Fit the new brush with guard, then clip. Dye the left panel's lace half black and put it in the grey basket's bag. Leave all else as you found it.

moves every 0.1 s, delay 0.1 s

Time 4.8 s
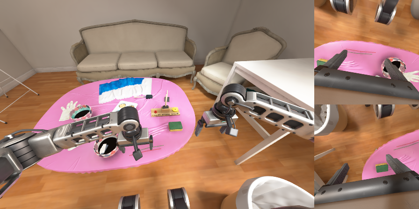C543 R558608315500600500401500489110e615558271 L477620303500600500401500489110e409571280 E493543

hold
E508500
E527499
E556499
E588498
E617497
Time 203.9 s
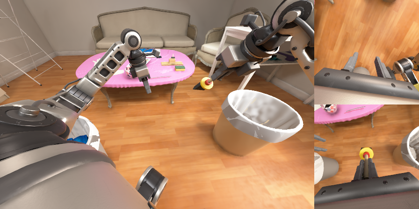C542 R552548337487584553597500525011e589544258 L487575359520598506529500404050e426563326 E535542

B552502555
B557503560
B562504565
B566504569
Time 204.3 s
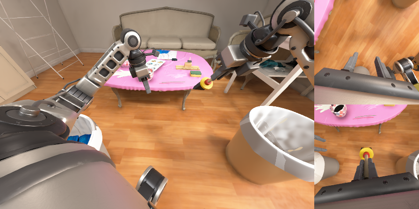C542 R552548338487584553597500525011e588544253 L487575359520598506529500404050e426563325 E535542

B568505572
R499500500 L499500500 B570505574
B571505576
B571505576
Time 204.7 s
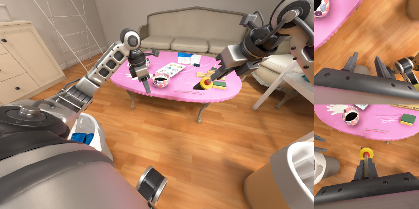C542 R552548338487584553597500525011e588544253 L487575359520598506529500404050e426563325 E535542

B570505574
B568505572
B566504570
B562504566
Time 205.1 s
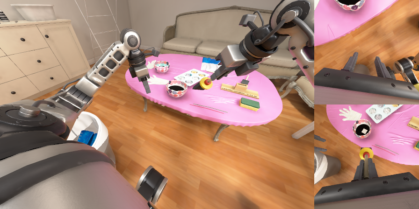C542 R551548338487584553597500525011e589544258 L487575359520598506529500404050e425563326 E535542

B558503561
L500500500 B553503556
R501500500 L501500500 B547502550
B541502543
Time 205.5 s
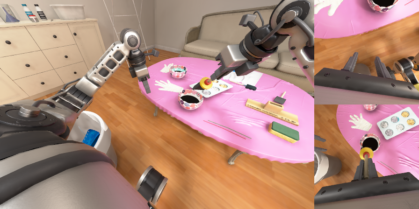C542 R551548338487584553597500525011e588544254 L487575359520598506529500404050e426563325 E535542

B534501536
B526501528
R500499499 B518500520
L501500500 B510500511
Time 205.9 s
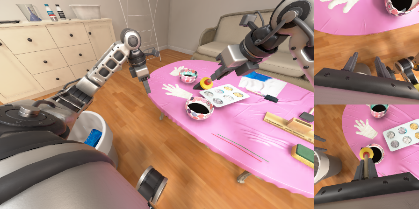C542 R552548338487584553597500525011e589544257 L487575359520598506529500404050e426563326 E535542

R501499499
hold
hold
hold
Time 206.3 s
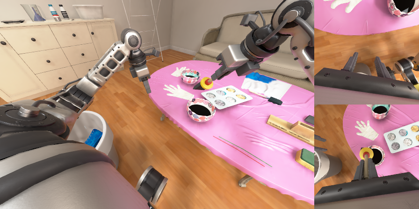C542 R552548337487584553597500525011e590544258 L488575359520598506529500404050e426563326 E535542

hold
E489500
E465500
E433500
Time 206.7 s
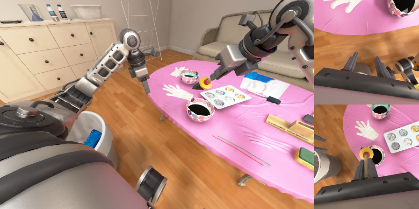C542 R550548339486584553596500527011e589544260 L485575359520598507531500405050e424563325 E534542

E401500
E374500
E357500
E350500
